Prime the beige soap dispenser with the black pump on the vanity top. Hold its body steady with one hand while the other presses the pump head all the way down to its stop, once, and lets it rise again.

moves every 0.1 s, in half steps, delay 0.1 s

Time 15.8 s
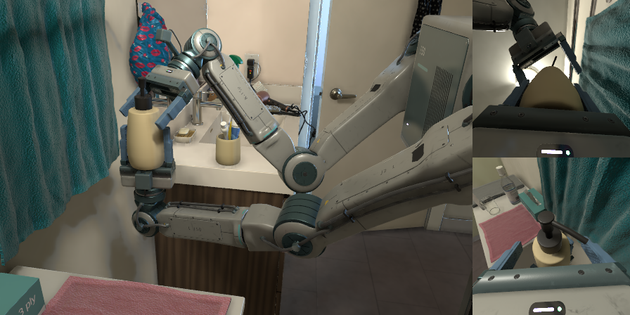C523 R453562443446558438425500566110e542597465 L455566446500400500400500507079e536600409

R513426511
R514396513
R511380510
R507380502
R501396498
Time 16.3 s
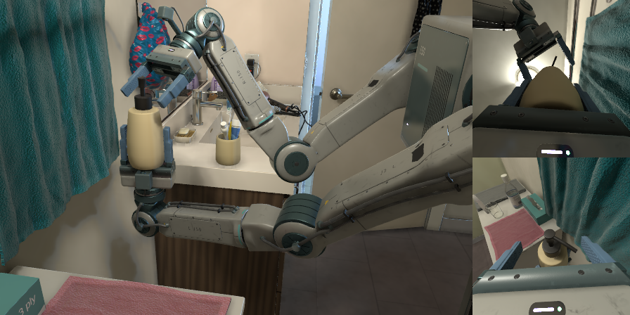C523 R454549445446557438425500566110e536590468 L455566446500400500400500507079e536600409

R500418494
R500444494
R501468496
hold
hold
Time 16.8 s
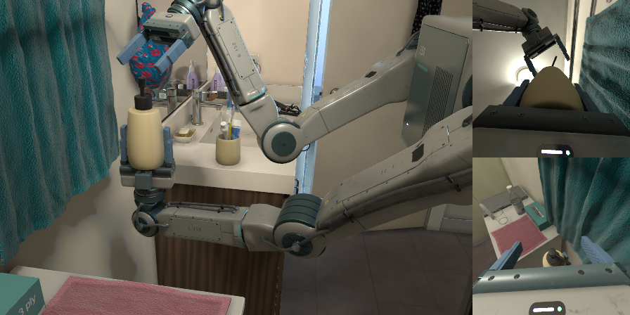C523 R454534444446558438425500566110e529579469 L455566445500400500400500507079e536600409

R504496499500500500460
R504496499500500500460
R504496499500500500460
hold
hold
R504498499500500500460
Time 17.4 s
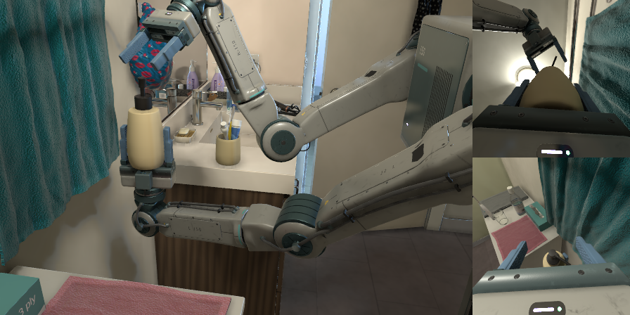C523 R454533444446558438425500566080e529579469 L455566446500400500400500507079e536600409

R504498499500500500460
R504498499500500500460
R504496499500500500460
R504496499500500500460
hold
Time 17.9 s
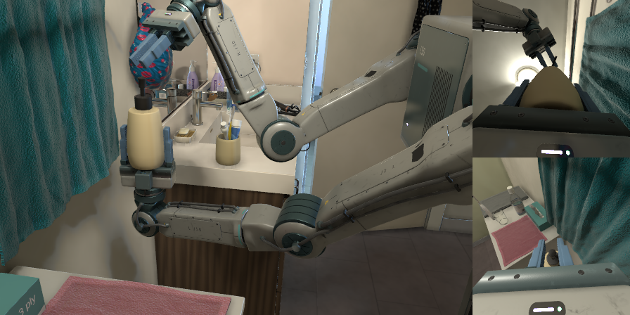C523 R454533444447558438425501566011e529579469 L455566446500400500400500507079e536600409

hold
R504502499
R504514499
R504524499 L504490499
R504530499 L504488499
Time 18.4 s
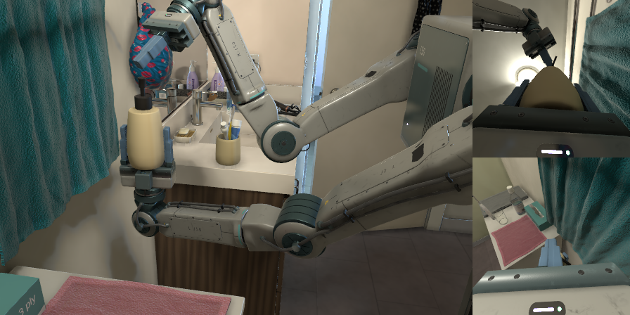C523 R454535444447558438425501566000e529579469 L455566446500400500400500507079e536600409

R504532499 L504484499
R504530499 L504480499
R504530499 L504478499
R504532499 L504472499
R504534499 L504470499
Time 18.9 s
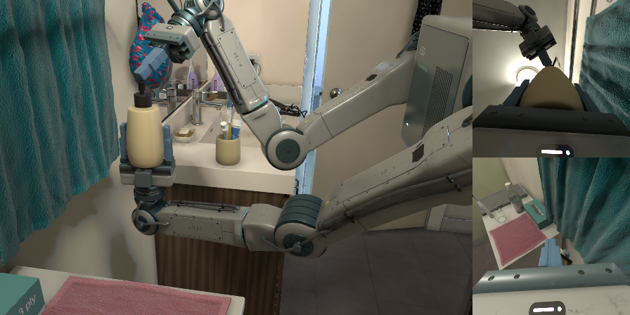C523 R454540444446557438425500566000e532584468 L455564445500400500400500507079e536601409

R504536499 L504464499
R502536500 L504460499
hold
hold
L502460501500500502500
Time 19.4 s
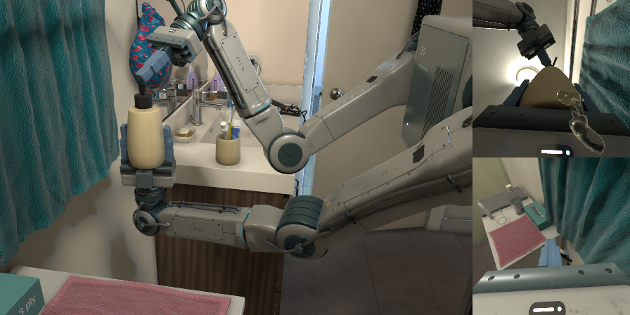C523 R454541444445554437425499566000e533586468 L455565445500400500400500507079e537601409

hold
hold
hold
hold
hold
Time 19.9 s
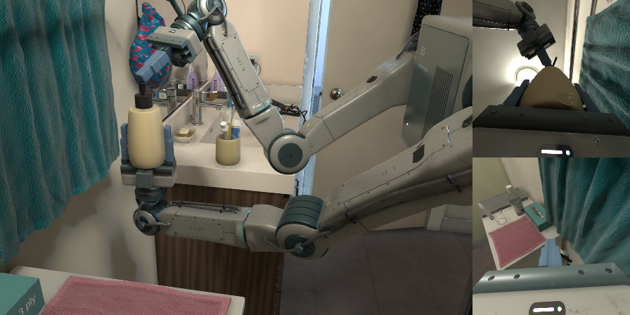C523 R454541444444554437425499566000e533586468 L455565445500400500400500507079e537601409

R500538498 L500458500
R500540498 L500456500
R500542500
hold
L502456500
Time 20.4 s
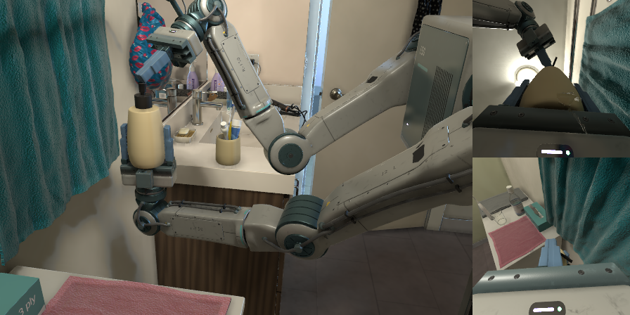C523 R454541444444553437425499566000e533587468 L455565445499400500400501507079e537601409

hold
hold
hold
hold
hold
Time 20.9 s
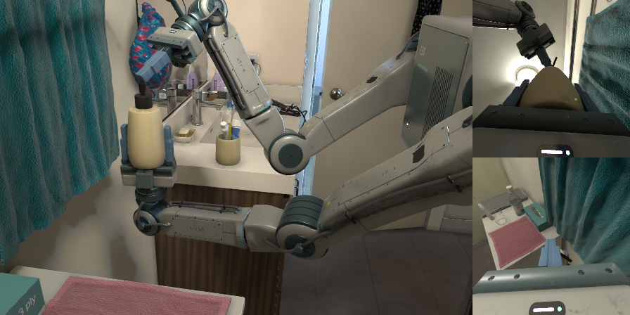C523 R454541444444553437425499566000e533587469 L455565445499400500400501507079e537601409

hold
R500528498 L500464500
R500514498 L502472500
R500500498 L502480500
R500486498 L502490500
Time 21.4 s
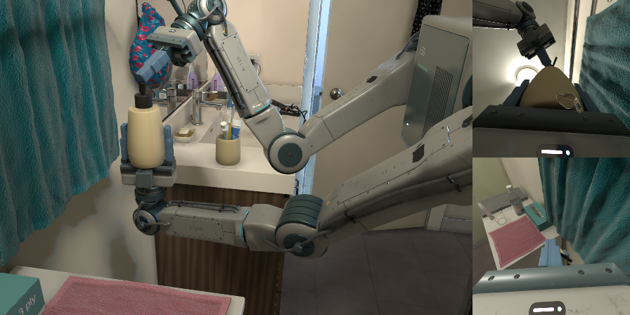C523 R454540444445554437425499566000e533586469 L455565445500400500400500507079e537601409

R500474498 L501498498
R501464498 L503504497
R503460497 L503506497
R503462497502500500540
R504472499502500500540
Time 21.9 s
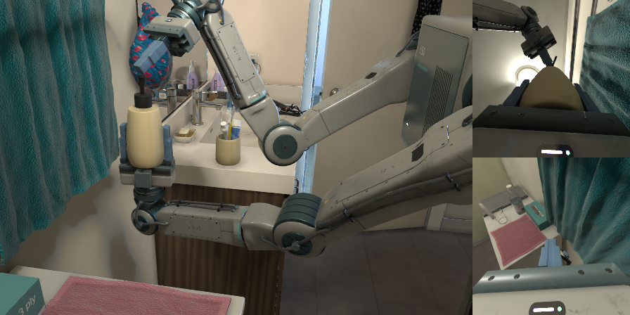C523 R454536444446557438425501566000e530581469 L455565445501400500400499507079e536600409

R504482499500500502540
R504492499500500500540
R504496499500500500540
R504496499500500500540
R504496499500500500540
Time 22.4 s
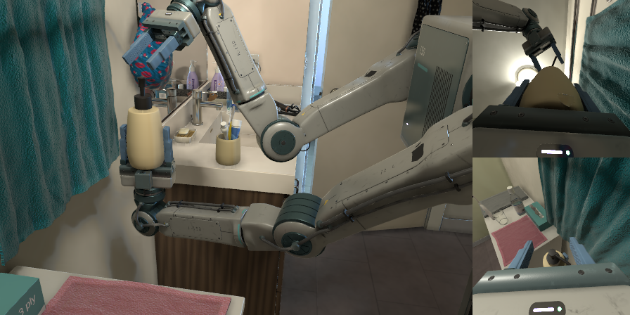C523 R454533444446558438425500566078e529579469 L455565445500400500400500507079e535600409

R504496499500500500524
hold
hold
R504502501
R507524502
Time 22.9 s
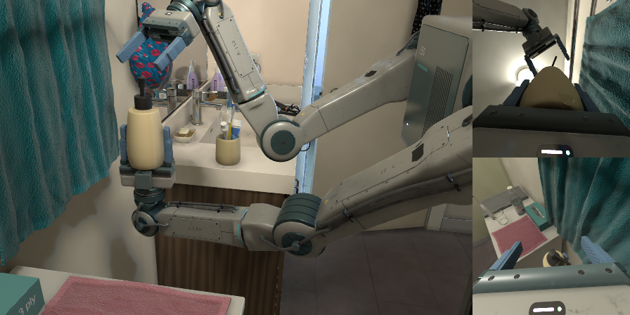C523 R454533444447558438425501566110e529579469 L455565445500400500400500507079e536600409

R510554506
R509592504
R506616500
R500620494
R497606488
